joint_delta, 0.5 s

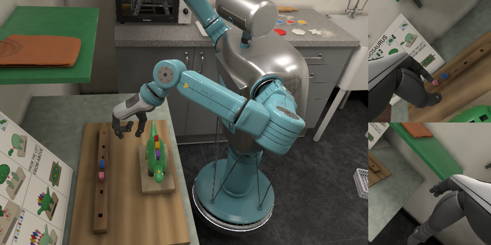R joints 154 37 -79 98 -79 106 -116, 461 -155 347, 0 0 -100, 100 0 0, 96, tips 15 -12 123, 21 106 124, 4 106 125. L joints 143 57 -106 100 88 -73 41, 597 299 173, -1 -1 -100, -100 3 1, 17, tips 15 -24 124, 15 -70 125, 6 -43 74. Torso joints 152. Base. Camera 643 907 720, -24 -73 -63, -97 25 8

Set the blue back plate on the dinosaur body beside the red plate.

R499501499501500499501500 L389393473334477618460499t500500500i499500500m500500500 T501 B500500500
